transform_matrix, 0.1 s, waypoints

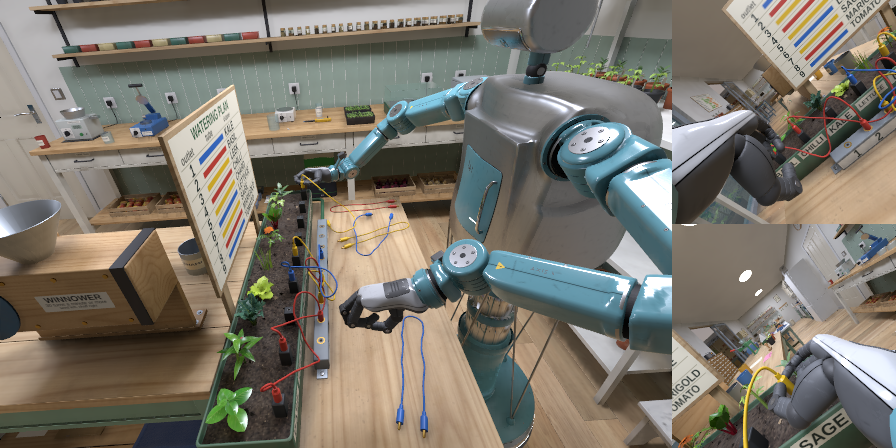R 607 -377 138, 51 86 -10, 86 -51 2, 3, tips 19 34 106, 19 58 107, 6 45 63. L 448 330 172, 36 0 -93, -93 0 -36, 12, tips 17 -28 106, 18 -66 108, 7 -43 74. Base. Camera 479 717 652, 1 -84 -54, -100 3 -7
right matrix: 0.033 0.861 0.508 0.607 0.102 -0.508 0.855 -0.377 0.994 0.023 -0.105 0.138; gripper: 0.003; thumb: 0.019 0.034 0.106; index: 0.019 0.058 0.107; middle: 0.006 0.045 0.063
left matrix: -0.003 -0.934 0.358 0.448 -1.000 0.002 -0.001 0.330 0.001 -0.358 -0.934 0.172; gripper: 0.012; thumb: 0.017 -0.028 0.106; index: 0.018 -0.066 0.108; middle: 0.007 -0.043 0.074
base: 0.000 0.000 0.000

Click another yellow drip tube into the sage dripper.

right matrix: 0.034 0.861 0.508 0.607 0.102 -0.508 0.855 -0.377 0.994 0.023 -0.105 0.134; gripper: 0.000; thumb: 0.020 0.046 0.101; index: 0.021 0.047 0.100; middle: 0.006 0.045 0.064
left matrix: -0.003 -0.934 0.358 0.447 -1.000 0.002 -0.001 0.330 0.001 -0.358 -0.934 0.173; gripper: 0.011; thumb: 0.017 -0.029 0.106; index: 0.018 -0.065 0.108
